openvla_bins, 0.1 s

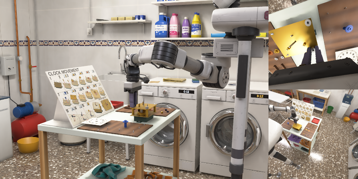R -6 77 1566, 0 99 16, -44 15 -89, 14. Base. Camera 403, 0 -99 -16

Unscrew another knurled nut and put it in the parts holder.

128 128 128 128 85 121 0 128 128 128
